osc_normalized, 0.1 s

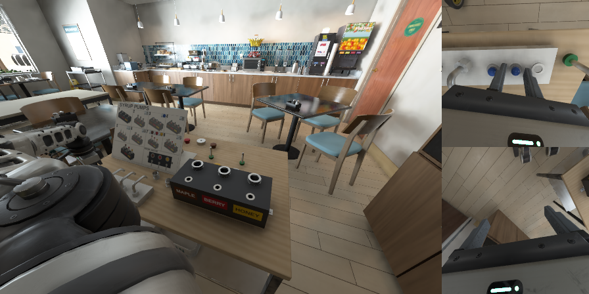R 311 -256 445, 0 0 -100, 0 100 0, 110. L 25 751 43, -1 0 -100, -22 97 0, 34. Base. Head 48 32. Camera 100 66 477, 57 63 -54, 74 -67 0

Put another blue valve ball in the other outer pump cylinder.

[0.000, 0.000, 0.000, 0.000, 0.000, 0.000, -1.00, 0.000, 0.000, 0.000, 0.000, 0.000, 0.000, 1.00, 0.000, 0.000, 0.000, 0.000, 0.000]
